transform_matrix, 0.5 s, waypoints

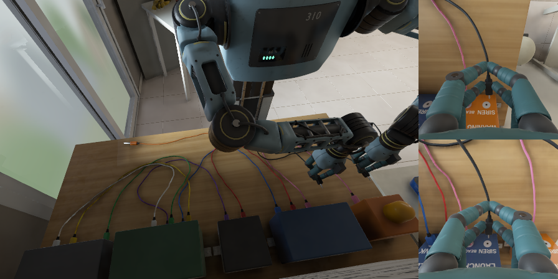R 335 115 81, 0 0 -100, 0 100 0, 0, tips 19 -3 131, 19 6 131, -19 13 131, -19 -10 130. L 334 277 81, 0 0 -100, -1 100 0, 0, tips 18 3 131, 19 -6 132, -19 -11 131, -19 13 131. Base. Camera 575 -256 674, -59 5 -81, 13 99 -4
right matrix: -1.000 -0.003 -0.002 0.335 -0.003 1.000 -0.003 0.115 0.002 -0.003 -1.000 0.081; gripper: 0.000; thumb: 0.019 -0.003 0.131; index: 0.019 0.006 0.131; middle: -0.019 0.013 0.131; ring: -0.019 -0.010 0.130
left matrix: -1.000 -0.006 -0.004 0.334 -0.006 1.000 0.000 0.277 0.004 0.000 -1.000 0.081; gripper: 0.000; thumb: 0.018 0.003 0.131; index: 0.019 -0.006 0.132; middle: -0.019 -0.011 0.131; ring: -0.019 0.013 0.131
base: 0.000 0.000 0.000

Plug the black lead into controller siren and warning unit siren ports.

right matrix: -1.000 -0.003 -0.002 0.374 -0.003 1.000 -0.003 0.113 0.002 -0.003 -1.000 0.050; thumb: 0.019 0.025 0.111; index: 0.019 -0.033 0.100; middle: -0.019 -0.026 0.103; ring: -0.019 0.027 0.103
left matrix: -1.000 0.003 -0.005 0.373 0.003 1.000 -0.001 0.275 0.005 -0.001 -1.000 0.049; thumb: 0.018 -0.025 0.112; index: 0.019 0.034 0.099; middle: -0.019 0.028 0.103; ring: -0.019 -0.025 0.104
